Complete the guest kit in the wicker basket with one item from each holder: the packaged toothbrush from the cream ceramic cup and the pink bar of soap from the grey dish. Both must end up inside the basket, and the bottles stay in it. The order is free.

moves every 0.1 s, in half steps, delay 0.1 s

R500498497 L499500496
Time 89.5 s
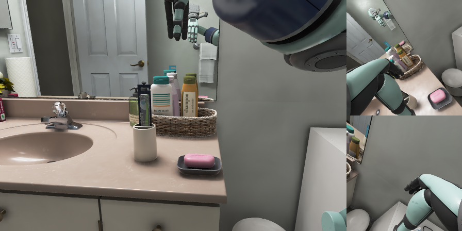C516 R615489436500600500513500599096t515488623i521606624m504606625r487607622e686466387 L504494392501600499488499401096t515512623i521394624m504394625r487393622e473461288

L502514503t500497501i500503501m500504500r500504500
L506538513t500493501i500507501m500507500r500507500
L511562522499502498500t500490501i500510501m500510500r500510500
L515576528t500489500i500510500m500511500r500510500
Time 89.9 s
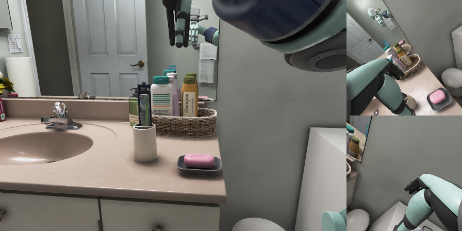C516 R615489436500600500513500599096t515488623i521606624m504606625r487607622e686466387 L506504396502600499487499401085t515503624i521404626m504403625r488402622e472460291

L516584530t500490500i500510500m500511500r500511500
R499500496 L518590529t500490500i500510500m500511500r500511500
L520590528t500489500i500510500m500511500r500511500
L520590525503502500500t500494500i500505500m500505500r500505500
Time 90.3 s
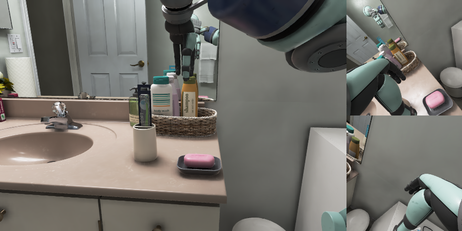C516 R615489436500600500513500599096t515488623i521606624m504606625r487607622e686466387 L510521402502600498487498401062t515492624i521415626m504415625r488414622e468460303

L519590521503500500500t500496500i500504500m500505500r500505500
L522592517t500501500i500500499m500501500r500504500
L520592515502498503500t500492500i500505500m500503500
L518594512t500499500i500502500r500501500
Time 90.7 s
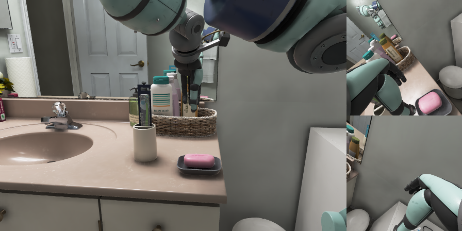C516 R615489436500600500513500599096t515488623i521606624m504606625r487607622e686466387 L516542407501600499487499401054t515488624i521419625m504419625r488420622e463467317

L513586508t500498500m500501500
L511578505504500502500t500488498i500508499m500505499
L506564501t500499500i500501500m500501500
L500550500t500502500i500499500
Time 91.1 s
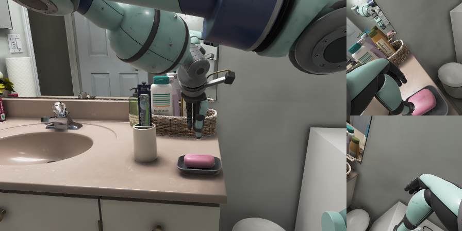C516 R614489436500600500513500599096t515488623i521606624m504606625r487607622e686466387 L518559408501600500488500401041t515480624i521425625m504423625r488420622e461477327

L499530498
L500512497m500499500
L498502497
hold
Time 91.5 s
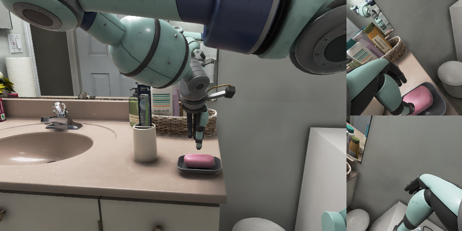C516 R615489436500600500513500599096t515488623i521606624m504606625r487607622e686466387 L518564409500600500488500401049t515485624i521421625m504421625r488420622e461480328

L498498497
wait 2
L498498497
hold
L498498494
hold
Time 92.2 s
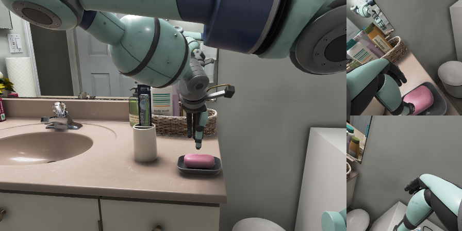C516 R615489436500600500513500599096t515488623i521606624m504606625r487607622e686466387 L518563409500600500487500401049t515485624i521421625m504421625r488420622e461479328

hold
L499520498
L500540500498498501500
L500546500
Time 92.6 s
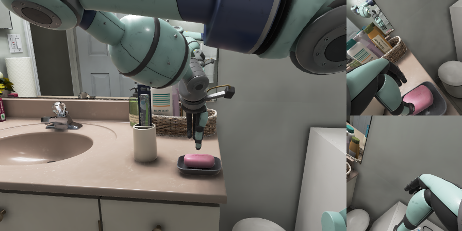C516 R615489436500600500513500599096t515488623i521606624m504606625r487607622e686466387 L518566408500600500488500401049t515486624i521421625m504421625r488420622e460482330

L499540496
L499530491
L499520488
L498512484
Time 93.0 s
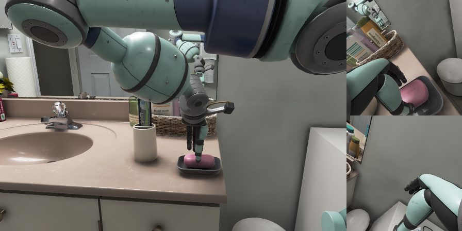C516 R614489436500600500513500599096t515488623i521606624m504606625r487607622e686466387 L518574408500600499488499401049t515486624i521421625m504421625r488420622e460485332

L496508481
L496510483
L496512488
L499512491500500500500
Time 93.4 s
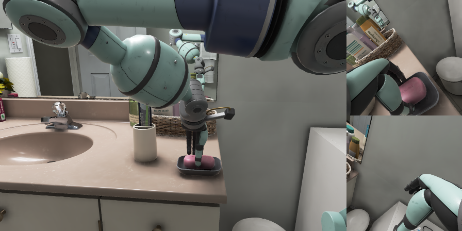C516 R615489436500600500513500599096t515488623i521606624m504606625r487607622e686466387 L518576405500600500488500401051t515486624i521420625m504420625r488420622e460484332

L498514494
L499512496
L499510496t500495500r500503500
Lt500490499i500504500m500501500r500505500
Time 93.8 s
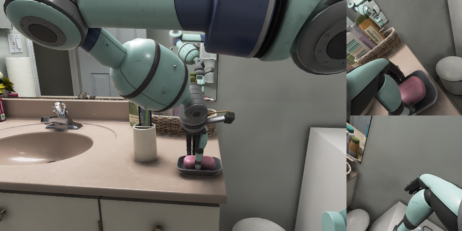C516 R615489436500600500513500599096t515488623i521606624m504606625r487607622e686466387 L518577405500600500488500401052t515487624i521420625m504421625r488420622e460485332

Lt501489499i500505500
L498508497r500501500
Lt501491500i500504500r500501500
Lt500490499
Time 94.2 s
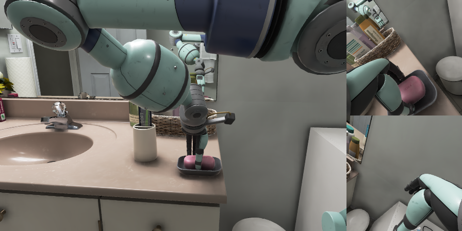C516 R615489436500600500513500599096t515488623i521606624m504606625r487607622e686466387 L518578405500600500488500401050t515486624i521420625m504421625r487422622e460485332

Lt500487498i500507499m500502500
Lm500503500r500502500
hold
Lt500487499
hold
L498504497
L498490497
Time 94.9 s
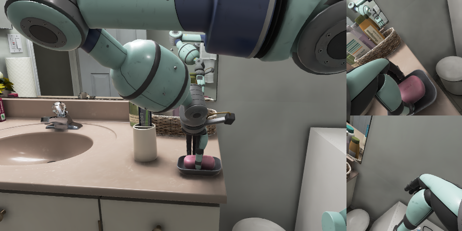C516 R615489436500600500513500599096t515488623i521606624m504606625r487607622e686466387 L518578405500600500488500401050t515485624i521420625m504421625r487422622e460486332

L499472498500498500500
L502450503502496499500
L505436507502496499500
L506422513500492497500
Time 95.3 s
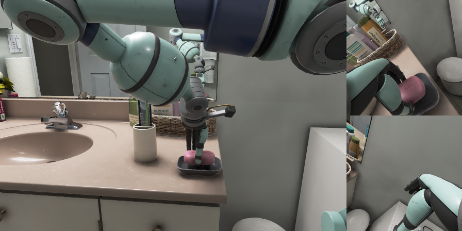C516 R614489436500600500513500599096t515488623i521606624m504606625r487607622e686466387 L519568407500600500490500400050t515485624i521420625m504420625r487422622e460481330

L508412521502486496500
L509408530501482494500
L511408536503480493500
L514406541503478493500
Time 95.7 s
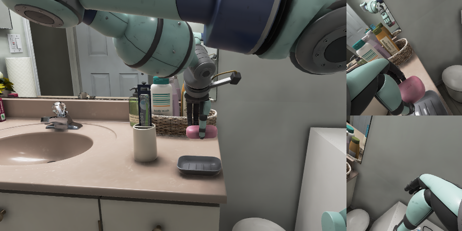C516 R614489436500600500513500599096t515488623i521606624m504606625r487607622e686466387 L521551413503600501501501400050t515486624i521420625m504420625r487422622e461480329

L515408546503476493500
L516412547503474490500
L517414549503474490500
L518418553504472492500e534582621
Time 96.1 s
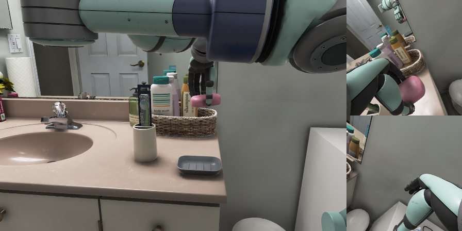C516 R614489436500600500513500599096t515488623i521606624m504606625r487607622e686466387 L524532424509600504520502402050t515486624i521420625m504420625r487422622e462492342

L520422559503470490500
L522430563503468490500
L523440564503466490500
L524454566504466492500
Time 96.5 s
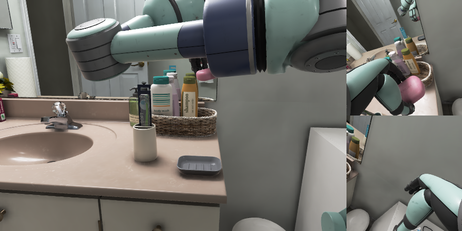C516 R615489436500600500513500599096t515488623i521606624m504606625r487607622e686466387 L530514440515598510545502411050t515486624i521420625m504420625r487422622e472502367

L524466569504464492500e571504597
L524480569503464490500e564488580
L524494569503466490500r501503499e560486568
L523510572506466491500e560494561
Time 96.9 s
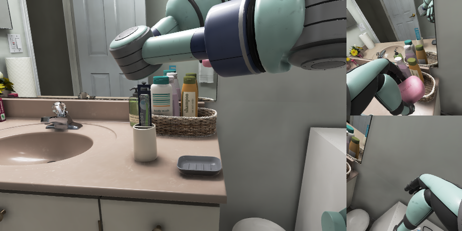C516 R615489436500600500513500599096t515488623i521606624m504606625r487607622e686466387 L535509454518597515565500424050t515486624i521420625m504420625r487422622e485500383

L521522571506466491500e565504557
L512540562504470492500e556518544
L504552554503476493500
L496550539501482494500
